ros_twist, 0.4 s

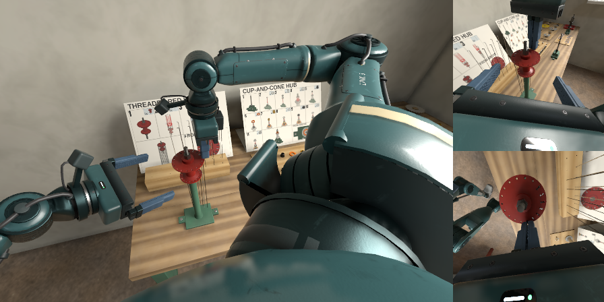R 333 -339 309, 3 2 -100, 76 -65 1, 1. L 373 -209 314, -17 -92 -34, -94 25 -21, 110. Base. Head -55 43. Camera 77 -68 658, 42 -60 -68, -82 -57 0

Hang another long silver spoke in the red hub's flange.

right_twist: {linear: {x: 0.000, y: 0.000, z: 0.000}, angular: {x: 0.00, y: 0.00, z: 0.00}}
right_gripper: {position: 0.022}
left_twist: {linear: {x: 0.000, y: 0.000, z: 0.000}, angular: {x: 0.00, y: 0.00, z: 0.00}}
left_gripper: {position: 0.110}
cmd_vel: {linear: {x: 0.000, y: 0.000}, angular: {z: 0.000}}
head: {pan: 0.00, tilt: 0.00}
